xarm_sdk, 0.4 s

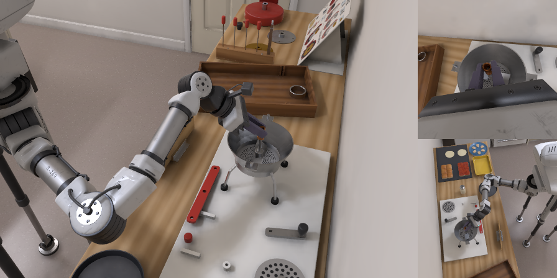R 812 234 1027, 71 29 -64, 38 -93 1, 18. Base. Camera 914 -488 1671, -24 69 -69, 94 33 0
arm.set_servo_cartesian([811.5, 234.0, 1027.4, 179.4, -50.2, 22.7])
arm.set_gripper_position(141)
base.move(0.0, 0.0, 0.0)

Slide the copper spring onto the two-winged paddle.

arm.set_servo_cartesian([812.2, 234.0, 1019.3, 179.4, -50.2, 22.6])
arm.set_gripper_position(101)
base.move(-0.1, 0.2, 0.0)
